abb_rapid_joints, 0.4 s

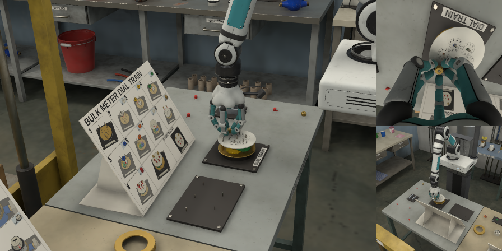R joints -7 38 126 0 16 -48, 456 46 75, 0 0 -100, 58 82 0, 25, tips 0 -20 147, 19 -7 147, 12 17 147, -12 16 146, -19 -7 146. Torso joints 824. Base. Camera -23 1389 852, 37 -80 -47, -92 -40 -4
MoveAbsJ [-6.5,38.1,125.8,-0.4,16.1,-47.8], vmax, fine, tool0;
g_MoveTo 24.7;
Set_thumb [0.0,-20.2,146.6];
Set_index [19.5,-6.7,146.9];
Set_middle [12.1,16.9,147.0];
Set_ring [-11.9,16.2,146.3];
Set_little [-19.0,-6.5,146.4];
Set_torso [824.0];
Set_base [0.0,0.0,0.0];

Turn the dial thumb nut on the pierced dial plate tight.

MoveAbsJ [-6.7,38.0,125.8,-0.9,16.1,-96.0], vmax, fine, tool0;
g_MoveTo 25.2;
Set_thumb [0.0,-19.6,146.6];
Set_index [19.6,-6.8,146.8];
Set_middle [12.7,16.6,146.4];
Set_ring [-12.4,16.8,147.0];
Set_little [-19.1,-6.7,146.3];
Set_base [-0.1,0.1,0.0];
